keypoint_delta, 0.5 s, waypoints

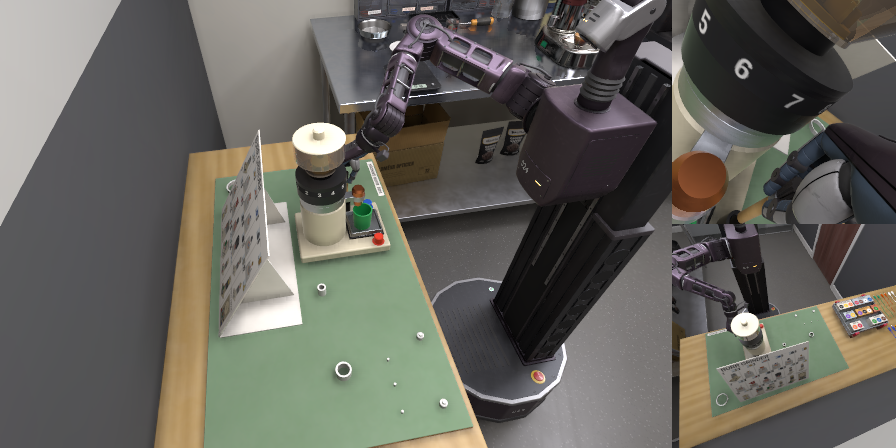R 11 711 830, 0 100 -1, -100 0 9, 3, tips 13 30 104, 20 44 106, 5 48 105, -9 35 48, -18 35 44. Base. Camera 1665, -2 73 69, 100 2 0

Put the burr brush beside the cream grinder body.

R503510505491500495500499494t501507497i500498499m500496498r500500500l501499501 B500500500
